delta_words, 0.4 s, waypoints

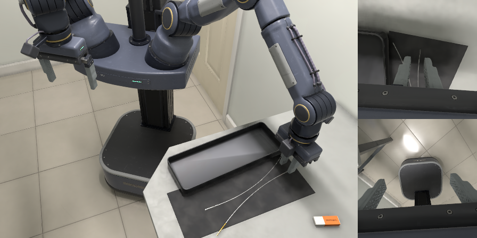R -280 490 605, 0 100 0, -97 0 26, 110. L 302 694 479, 0 100 0, 45 0 -89, 22. Camera 731, 0 73 69, 100 0 0

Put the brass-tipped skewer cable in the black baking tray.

R right 0 tipaway 0 L right 4 down 28 near 1 tipaway 0 close 6
